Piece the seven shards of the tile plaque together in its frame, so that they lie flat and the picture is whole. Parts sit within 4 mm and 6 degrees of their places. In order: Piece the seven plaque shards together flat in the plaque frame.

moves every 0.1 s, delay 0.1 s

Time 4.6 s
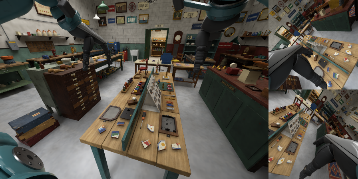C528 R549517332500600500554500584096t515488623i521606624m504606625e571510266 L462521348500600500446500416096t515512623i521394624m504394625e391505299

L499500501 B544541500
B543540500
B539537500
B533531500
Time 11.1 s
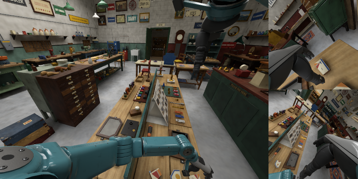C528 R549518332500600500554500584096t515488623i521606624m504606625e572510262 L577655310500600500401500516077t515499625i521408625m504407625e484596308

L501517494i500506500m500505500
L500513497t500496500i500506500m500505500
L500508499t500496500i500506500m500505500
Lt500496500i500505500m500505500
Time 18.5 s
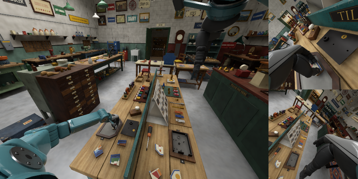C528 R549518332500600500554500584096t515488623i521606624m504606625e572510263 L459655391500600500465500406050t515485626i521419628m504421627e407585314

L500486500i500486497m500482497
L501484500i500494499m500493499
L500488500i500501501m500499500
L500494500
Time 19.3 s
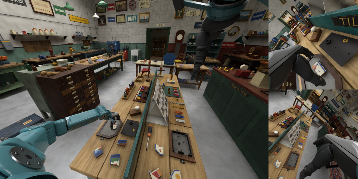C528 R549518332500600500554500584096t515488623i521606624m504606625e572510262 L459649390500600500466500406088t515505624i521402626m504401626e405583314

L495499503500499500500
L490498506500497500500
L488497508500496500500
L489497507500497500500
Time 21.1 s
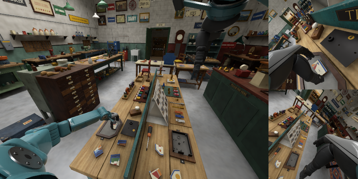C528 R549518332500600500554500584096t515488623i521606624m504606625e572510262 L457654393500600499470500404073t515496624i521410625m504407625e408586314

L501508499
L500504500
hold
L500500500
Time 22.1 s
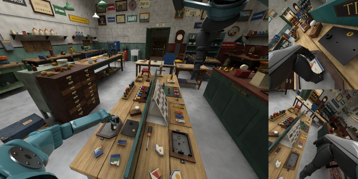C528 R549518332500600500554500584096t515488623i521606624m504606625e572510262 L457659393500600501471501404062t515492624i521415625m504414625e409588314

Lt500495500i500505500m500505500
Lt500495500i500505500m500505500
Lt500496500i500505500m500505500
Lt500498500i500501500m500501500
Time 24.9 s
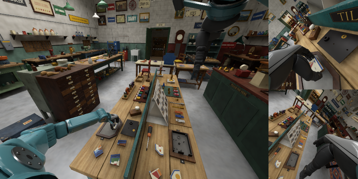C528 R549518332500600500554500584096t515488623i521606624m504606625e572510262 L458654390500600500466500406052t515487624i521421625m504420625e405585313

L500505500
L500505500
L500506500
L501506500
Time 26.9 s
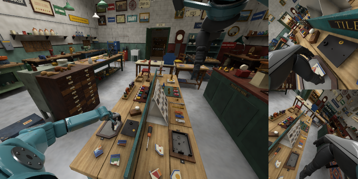C528 R549518332500600500554500584096t515488623i521606624m504606625e572510262 L463647387500600500464500407081t515501624i521406625m504405626e404583314

L554473472500506500500e516507508
L559473469500506500500e524510510
L561473468500507500500
L561475469500507500500
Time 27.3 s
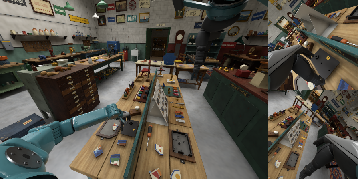C528 R549518332500600500554500584096t515488623i521606624m504606625e572510262 L488634374500600501455500411084t515503624i521404625m504404626e414587318

L561485468499507500500
L561496468499507500500
L560511469500506499500
L557523471500506499500
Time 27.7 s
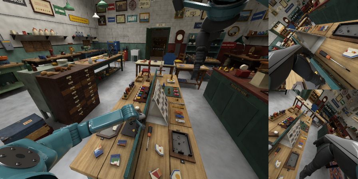C528 R549518332500600500554500584096t515488623i521606624m504606625e572510262 L510629363499600500447500415084t515503624i521404625m504404626e429593320

L549530474500506500500
L540531478500505500500e532512491
L528532485
L517530491500502499500
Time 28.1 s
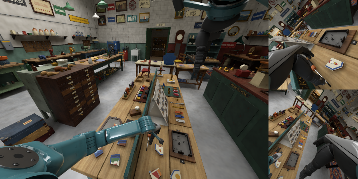C528 R549518332500600500554500584096t515488623i521606624m504606625e572510262 L533641351499600500440500420084t515503624i521404625m504403626e448601316

L507522495
L502513498
L500506500
hold
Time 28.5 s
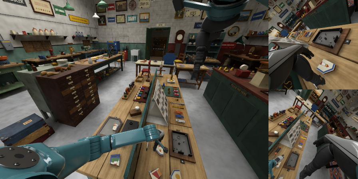C528 R549518332500600500554500584096t515488623i521606624m504606625e572510262 L536649349500600500439500420084t515503624i521404625m504403626e449603314

hold
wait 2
L502502500t500495500i500505500m500504500
L504506498
L506511497t500495500i500505500m500504500
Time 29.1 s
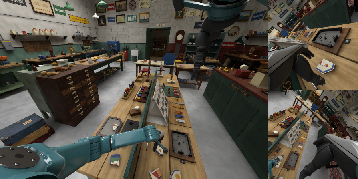C528 R549518332500600500554500584096t515488623i521606624m504606625e572510262 L537650349500600500439500420079t515500624i521407625m504405626e450603313

L507516496t500496500i500505500m500505500
L506519496t500496500i500505500m500505500
L505519497t500496500i500505500m500505500
L502514498t500496500i500505500m500505500
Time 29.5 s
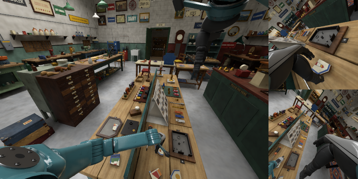C528 R549518332500600500554500584096t515488623i521606624m504606625e572510262 L539656348500600500439500420070t515496624i521412625m504410626e453605311

L501508499t500496500i500505500m500505500
L500503500t500496500i500505500m500505500
Lt500496500i500505500m500505500
Lt500496500i500505500m500505500
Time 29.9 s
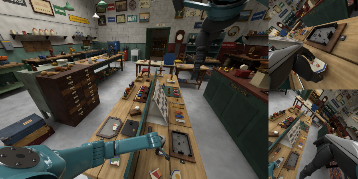C528 R549518332500600500554500584096t515488623i521606624m504606625e572510262 L540660347500600500439500420059t515491624i521418625m504416626e454606310

L500500500t500496500i500505500m500505500
Lt500496500i500505500m500506500
Lt500496500i500505500m500506500
Lt500501500i501500500m500506500
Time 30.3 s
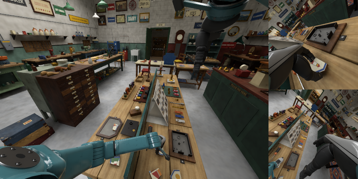C528 R549518332500600500554500584096t515488623i521606624m504606625e572510262 L540660347500600500439500420050t515488624i521424625m504422626e454606310

Li500499500m500506500
Lm500506500
Lt500496500i500502500m500501500
Lt500490499i500506499m500501499
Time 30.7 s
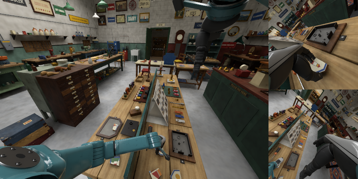C528 R549518332500600500554500584096t515488623i521606624m504606625e572510262 L540660347500600500439500420048t515489625i521423626m504429626e454606310

Lt501485498i500509498m500502498
Lt501485498m500504498
Lt501485498i499510498m500506498
hold
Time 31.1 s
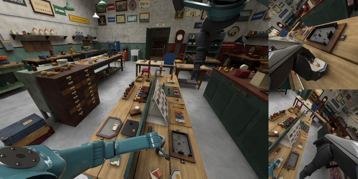C528 R549518332500600500554500584096t515488623i521606624m504606625e572510262 L540660347500600500439500420044t515486624i521425625m504428625e454606310

hold
L500495500i500510499
L500488500
L500476501
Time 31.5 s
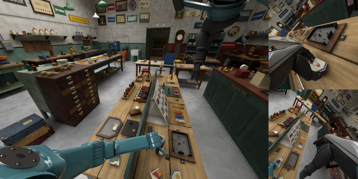C528 R549518332500600500554500584096t515488623i521606624m504606625e572510262 L540660347500600500439500420044t515486624i521425625m504429625e453606310

L499466501
L495461502500498500500e495490513
L488460504500495500500
L478459508500490500500
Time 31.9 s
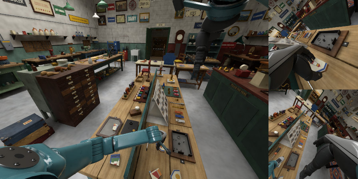C528 R549518332500600500554500584096t515488623i521606624m504606625e572510262 L539647348500600500440500420044t515486624i521426625m504429625e452603314

L467459512500485501500
L455460516500480501500
L446463518500476500500
L441472520499474500500
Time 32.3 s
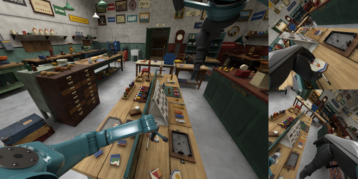C528 R549518332500600500554500584096t515488623i521606624m504606625e572510262 L526630352500600501457501409044t515486624i521426625m504429625e445600317

L439484521499472501500e469493502
L438497522500472501500
L438507522500472501500
L438518521500472501500
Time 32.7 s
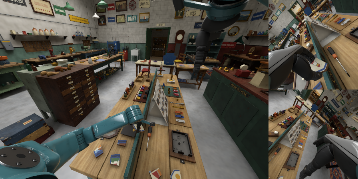C528 R549518332500600500554500584096t515488623i521606624m504606625e572510262 L497622362500600500500500400044t515486624i521426625m504429625e428597316

L438527521500472501500
L438532521500472500500e473499486
L439533521500473500500e477498488
L444533520500475501500
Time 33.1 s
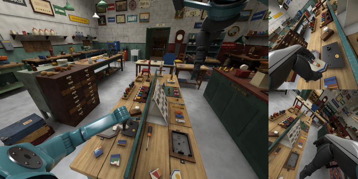C528 R549518332500600500554500584096t515488623i521606624m504606625e572510262 L475632369500600500535499406044t515486624i521426625m504429625e419597312

L450533517500478501500
L461532513501483501500t500486498m500505499
L472530509501487501500
L485522505500492500500
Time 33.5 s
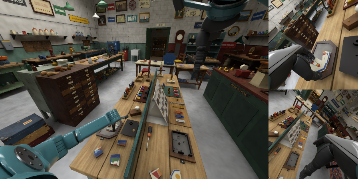C528 R549518332500600500554500584096t515488623i521606624m504606625e572510262 L452648377500600500565500424044t515486624i521426625m504429625e415599307

L493513503
L498505501
hold
hold
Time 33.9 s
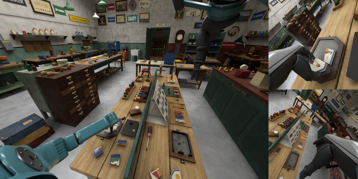C528 R549518332500600500554500584096t515488623i521606624m504606625e572510262 L449653378500600500568500427044t515486624i521426625m504429625e415599307

hold
L500500500
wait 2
L500500500499499499500
L500501501498498498500
L500503502497499497500
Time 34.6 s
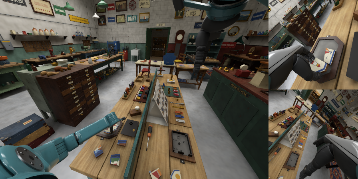C528 R549518332500600500554500584096t515488623i521606624m504606625e572510262 L449653378501600499569498427044t515486624i521426625m504429625e416599307

L500504502
L500505500
L500505500
L500505500
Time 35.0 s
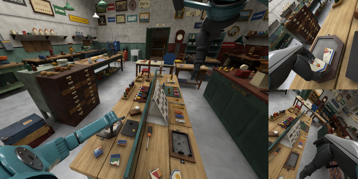C528 R549518332500600500554500584096t515488623i521606624m504606625e572510262 L449654379503600496569495428044t515486624i521426625m504429625e416599307

L500505500
L500506499
L501506499500499500500
L502505499
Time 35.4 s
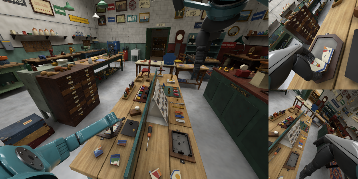C528 R549518332500600500554500584096t515488623i521606624m504606625e572510262 L449657378503600496569495428044t515486624i521426625m504429625e417600306

hold
hold
Lt501488499i500508499m500504499
Lt500495500i500503500m500502500
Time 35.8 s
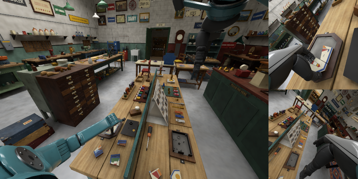C528 R549518332500600500554500584096t515488623i521606624m504606625e572510262 L450658378503600497570495428044t515486624i521426625m504429625e418601306

Lt500501500i500499500m500499500
L500499500t500501500i500499500m500499500
L500496500501500501500t500502500i500498500m500498500
L501491499501501501500t500502500i500498500m500498500
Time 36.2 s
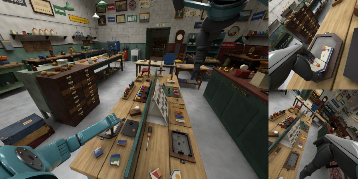C528 R549518332500600500554500584096t515488623i521606624m504606625e572510262 L450658378503600497570495428047t514488624i521424626m504427626e418601306

L506482495502504502500t500504500i500495500m500495500
L511474490503508502500t500509500i500490500m500486500e489492501
L521469483502516502500t501513500i500485500m500482500e485490501
L530468476500523501500t501515500i500483499m500480499e485490501
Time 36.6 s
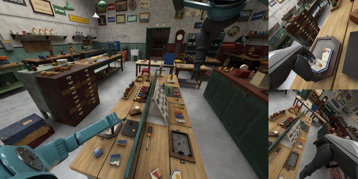C528 R549518332500600500554500584096t515488623i521606624m504606625e572510262 L453649376500600500563500423062t514494624i521416626m504418626e413598306

L538468470499529500500t501511500i500487500m500486500
L542467467499533500500t500505500m500492500
L544468465500534500500m500497500
L545470464500535499500t500499500
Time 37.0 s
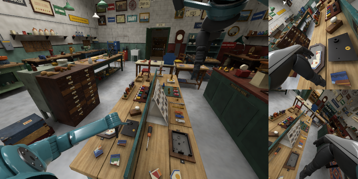C528 R549517332500600500554500584096t515488623i521606624m504606625e572510262 L469635363499600500525501403091t515507624i521401626m504401626e409594307

L545478464499535499500
L545486465499535500500e507497508
L546494465499535500500e510500508
L546498465499535499500
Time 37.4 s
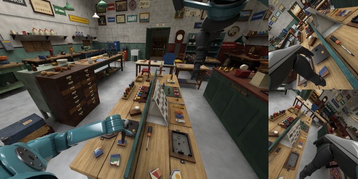C528 R549518332500600500554500584096t515488623i521606624m504606625e572510262 L485628350499600501481500402090t515506625i521401626m504400626e410593309

L546500465499534499500
L545501465500534499500
L545507465500535500500
L544516465499534500500
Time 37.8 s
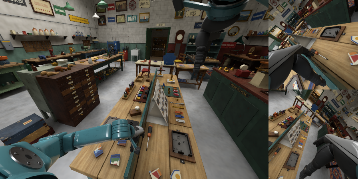C528 R549518332500600500554500584096t515488623i521606624m504606625e572510262 L506628333500600501432500427090t515506624i521401626m504400626e420597312

L541527468499531499500
L536536473500527499500
L526539480500520499500
L516538487499513499500
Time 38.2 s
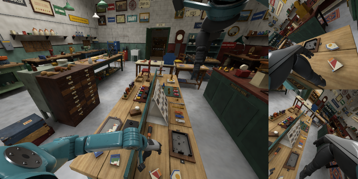C528 R549518332500600500554500584096t515488623i521606624m504606625e572510262 L521637322499600501409500459090t515506624i521401626m504400626e427600312

L508529494499506500500
L502518498500502500500
L500508500
hold
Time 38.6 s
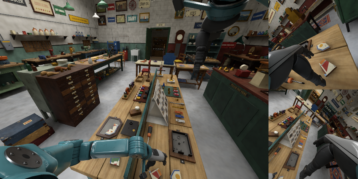C528 R549518332500600500554500584096t515488623i521606624m504606625e572510262 L526650318500600500404500470090t515506624i521401626m504400626e430603310

hold
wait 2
L501502498t500495500i500503500m500504500
L502506496
L504512494m500504500
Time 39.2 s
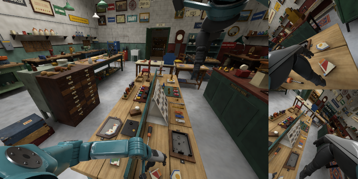C528 R549518332500600500554500584096t515488623i521606624m504606625e572510262 L526650318500600500405500470089t515505625i521402626m504401626e430604309

L504517492t500496500i500503500m500505500
L503519493t500496500
L503518495t500496500m500505500
L501514498t500496500i500502500m500505500
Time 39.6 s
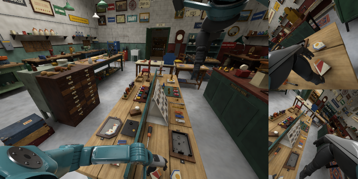C528 R549518332500600500554500584096t515488623i521606624m504606625e572510262 L527657315500600500405500470078t515499625i521406626m504407626e431606306

L500509499t500496500m500505500
Lt500496500i500502500m500505500
Lt500496500i500502500m500505500
L500500500t500496500m500505500
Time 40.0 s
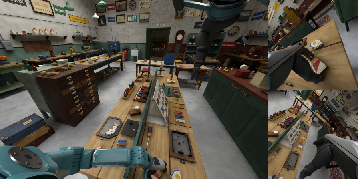C528 R549518332500600500554500584096t515488623i521606624m504606625e572510262 L527661314500600500405500470069t515494625i521408626m504413626e432607305

Lt500496500i500502500m500505500
Lt500496500i500502500m500505500
Lt500496500m500505500
Lt500496500i500502500m500505500
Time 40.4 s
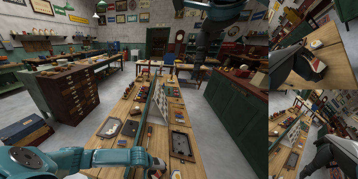C528 R549518332500600500554500584096t515488623i521606624m504606625e572510262 L527661314500600500405500470060t515490625i521410626m504419626e432607305

Lt500501500m500500499
Li500502500
Li500502500
hold
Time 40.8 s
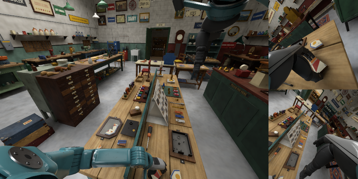C528 R549518332500600500554500584096t515488623i521606624m504606625e572510262 L527661314500600500405500470060t516491625i521414626m504419625e432607305

Li500502500
Li500502500
Li500502500
Li500502500
Li500503500
hold
Li500503500
Li500503500
Li500504500
Li500505500
Li500500499m500499501
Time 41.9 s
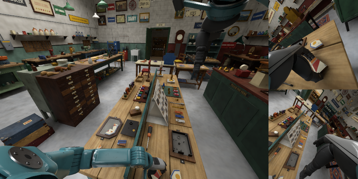C528 R549518332500600500554500584096t515488623i521606624m504606625e572510262 L527661314500600500405500470057t515491625i521420626m504419625e432607305

Lt500494500i500502499m500501500
Lt500489499i500505499m500503500
Lt500485499i500508499m500505499
Lt501488499
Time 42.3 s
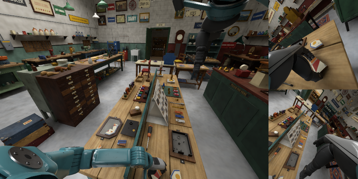C528 R549518332500600500554500584096t515488623i521606624m504606625e572510262 L527661314500600500405500470054t515489624i521420625m504420625e432607305

Lt501487499i500511499m500506499
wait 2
Lt501486499
L500498500
L500492500
L499482501
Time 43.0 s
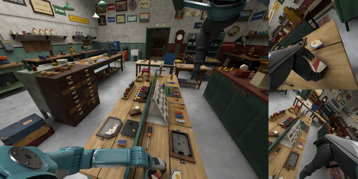C528 R549518332500600500554500584096t515488623i521606624m504606625e572510262 L527660314500600500405500470053t515489625i521421625m504421625e432607305

L496467504500499500500
L491455509500497500500e492486517
L484449518500494500500
L476449525500492500500
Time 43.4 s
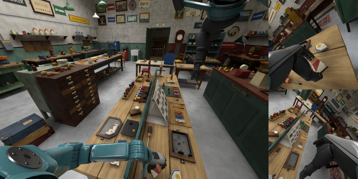C528 R549518332500600500554500584096t515488623i521606624m504606625e572510262 L526648316500600500405500468053t515489625i521421625m504421625e430604309

L468453532500490500500
L462463537500489500500
L459478541499488500500
L459492542499487501500
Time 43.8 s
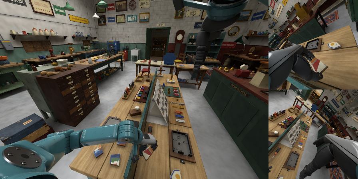C528 R549517332500600500554500584096t515488623i521606624m504606625e572510262 L511628331501600501411501454053t515489625i521421625m504421625e415590316

L459499542500487501500
L458500542500487500500
L458500542501487500500
L458503543501486500500
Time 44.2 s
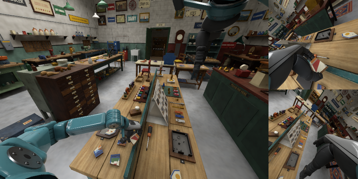C528 R549517332500600500554500584096t515488623i521606624m504606625e572510262 L495627346500600500420500440053t515489625i521421625m504421625e405582315

L458510542500486500500
L458516542500487501500
L458521542500487501500
L459524542500487500500
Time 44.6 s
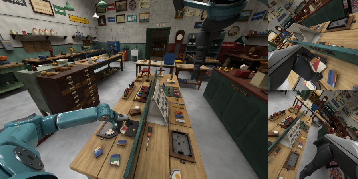C528 R549517332500600500554500584096t515488623i521606624m504606625e572510262 L478630364500600500434500425053t515489625i521421625m504421625e397574313

L458525542501487500500
L460525541501487500500
L463525538501488501500
L468525532500490501500
